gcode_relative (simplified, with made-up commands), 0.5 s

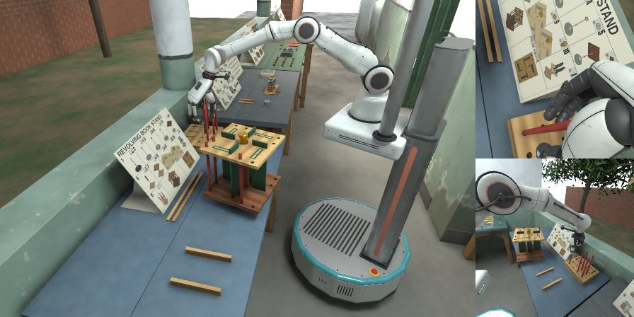R 702 388 190, -4 -23 -97, 34 91 -23, 35, tips 22 37 176, 33 93 178, 9 94 177, -14 57 93, -30 56 83. Base. Camera -262 1303 816, 54 -64 -55, -77 -63 -1

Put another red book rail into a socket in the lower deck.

G91 G1 X-0.8 Y-0.7 Z62.4 A5.6 B-0.8 C2.1 S35.4
M100 (thumb) 0.1 2.7 -0.2
